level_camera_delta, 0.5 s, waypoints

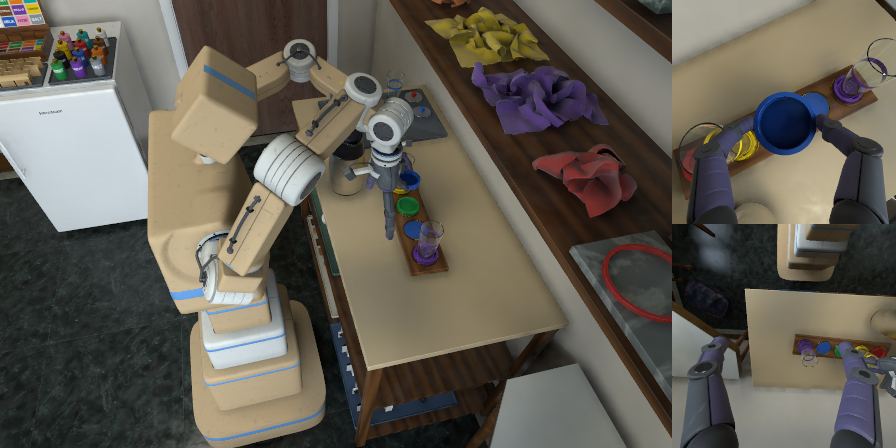R 109 772 686, 0 100 0, -24 0 97, 126, tips 0 -74 146, 0 74 147. L 241 1032 1043, 58 80 -15, -25 0 -97, 68, tips 0 44 146, 0 -41 146. Base. Camera 1205, 1 77 64, 100 -2 0

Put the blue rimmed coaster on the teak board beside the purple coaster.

R500500499500500500500i500500500 L522591451500517499485t500485498i500522497 B500500500
